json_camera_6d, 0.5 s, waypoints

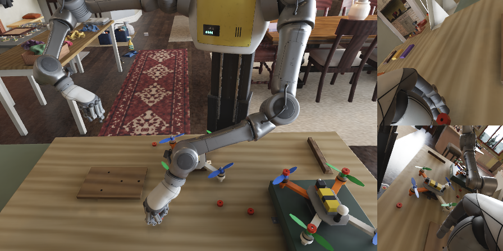R -363 -26 886, 3 81 59, 97 12 -21, 14, tips 15 29 134, 16 73 136, 7 47 80, -10 44 71. L -96 296 751, 3 80 59, 75 -41 52, 14, tips 16 -33 134, 25 -63 135, 7 -64 135, -11 -43 66. Base. Camera 1532, -3 -80 -59
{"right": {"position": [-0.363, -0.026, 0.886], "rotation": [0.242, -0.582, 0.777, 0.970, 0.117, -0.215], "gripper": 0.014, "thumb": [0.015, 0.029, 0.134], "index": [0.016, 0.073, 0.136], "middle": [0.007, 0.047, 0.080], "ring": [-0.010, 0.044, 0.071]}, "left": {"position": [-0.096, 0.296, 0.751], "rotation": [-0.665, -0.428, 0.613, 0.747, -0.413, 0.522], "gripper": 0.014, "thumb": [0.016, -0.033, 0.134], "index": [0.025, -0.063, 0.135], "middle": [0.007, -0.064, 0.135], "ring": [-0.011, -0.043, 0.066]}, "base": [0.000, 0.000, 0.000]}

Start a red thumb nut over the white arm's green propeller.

{"right": {"position": [-0.362, -0.026, 0.885], "rotation": [0.242, -0.581, 0.777, 0.970, 0.118, -0.214], "gripper": 0.014, "thumb": [0.015, 0.029, 0.134], "index": [0.016, 0.073, 0.136], "middle": [0.007, 0.047, 0.080], "ring": [-0.010, 0.044, 0.072]}, "left": {"position": [-0.087, 0.188, 0.766], "rotation": [-0.647, -0.436, 0.625, 0.762, -0.399, 0.511], "gripper": 0.000, "thumb": [0.017, -0.054, 0.127], "index": [0.024, -0.053, 0.131], "middle": [0.006, -0.054, 0.131], "ring": [-0.011, -0.045, 0.061]}, "base": [0.000, 0.000, 0.000]}
